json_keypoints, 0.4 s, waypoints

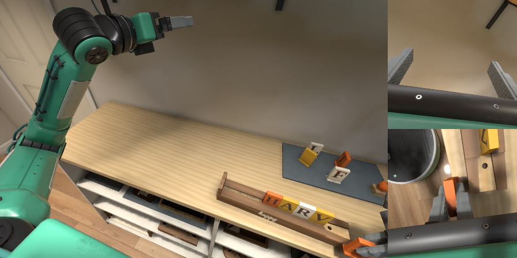R 398 -303 102, 0 34 -94, 100 -5 -1, 11. L 577 259 494, 93 -35 -7, -31 -90 32, 110. Base. Camera 133 29 593, 70 27 -66, 35 -94 0
{"right": {"points": [397.6, -344.0, 214.3, 382.5, -302.1, 101.7, 413.6, -303.7, 101.3]}, "left": {"points": [464.8, 300.5, 502.5, 556.8, 200.5, 514.8, 597.0, 316.8, 473.1]}, "base": [0.0, 0.0, 0.000]}

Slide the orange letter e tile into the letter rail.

{"right": {"points": [437.9, -352.8, 212.7, 429.5, -309.5, 100.7, 449.6, -310.5, 100.6]}, "left": {"points": [465.3, 300.4, 502.2, 557.3, 200.4, 514.5, 597.6, 316.7, 472.8]}}
